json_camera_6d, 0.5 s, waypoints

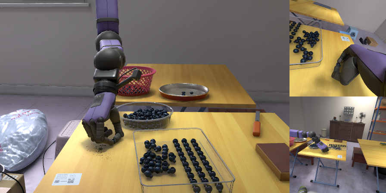R -77 123 823, 31 94 10, -47 25 -85, 0, tips 18 33 104, 19 58 104, 6 35 83, -8 30 74, -18 32 67. Camera 892, -1 -96 -28
{"arm": {"position": [-0.077, 0.123, 0.823], "rotation": [0.826, -0.216, -0.521, -0.470, 0.249, -0.847], "gripper": 0.000, "thumb": [0.018, 0.033, 0.104], "index": [0.019, 0.058, 0.104], "middle": [0.006, 0.035, 0.083], "ring": [-0.008, 0.030, 0.074], "little": [-0.018, 0.032, 0.067]}}

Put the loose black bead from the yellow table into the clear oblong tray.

{"arm": {"position": [-0.067, 0.097, 0.812], "rotation": [0.837, -0.223, -0.500, -0.446, 0.252, -0.859], "gripper": 0.000, "thumb": [0.018, 0.034, 0.104], "index": [0.019, 0.056, 0.104], "middle": [0.006, 0.034, 0.082], "ring": [-0.008, 0.030, 0.072], "little": [-0.018, 0.032, 0.067]}}
